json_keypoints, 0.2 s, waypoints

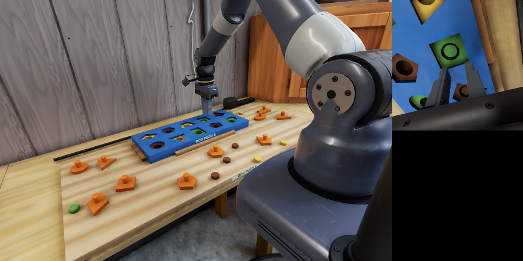R 599 -76 76, 0 0 -100, 100 -5 0, 24. Base. Camera -75 392 372, 78 -47 -42, -54 -84 -6
{"arm": {"points": [598.9, -76.1, 195.6, 577.0, -74.8, 75.6, 621.3, -76.8, 75.6]}, "base": [0.0, 0.0, 0.000]}

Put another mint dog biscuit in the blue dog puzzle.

{"arm": {"points": [606.4, -121.4, 195.8, 584.7, -117.3, 75.8, 628.4, -125.1, 75.8]}, "base": [0.2, -0.1, 0.000]}
